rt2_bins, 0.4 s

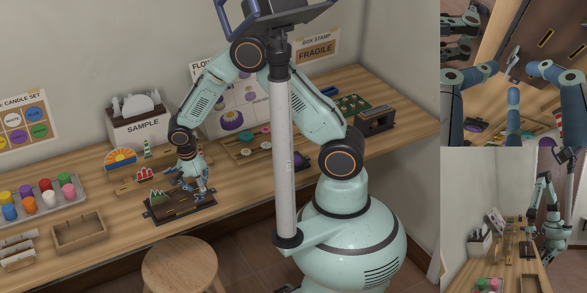R 277 315 72, 0 -16 -99, 100 0 0, 39, tips 0 -29 146, 23 13 146, -23 13 146. Base. Camera -918 740 1250, 72 -31 -62, -42 -90 -4

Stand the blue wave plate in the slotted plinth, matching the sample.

0 181 132 150 140 129 130 183 128 128 128 128 128 128 128 128 128 128 128 128
